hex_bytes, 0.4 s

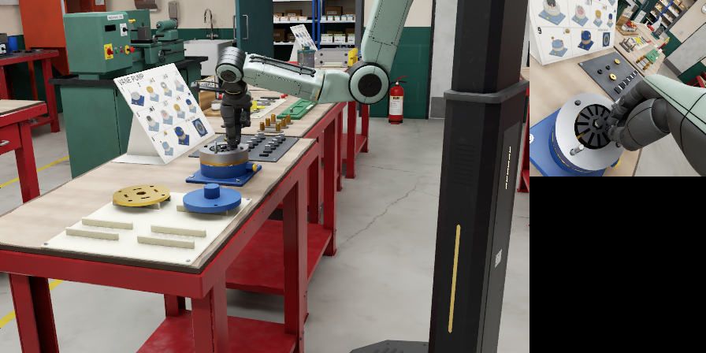R -99 388 1585, 0 100 5, 6 -5 100, 0, tips 20 45 148, 31 63 150, 8 64 149, -14 51 67. Base. Camera 490, -1 30 95, 100 2 0

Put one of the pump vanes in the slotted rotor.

8057FA826800800800FFF7F77DB81080A81A80880681680F800800800800800800
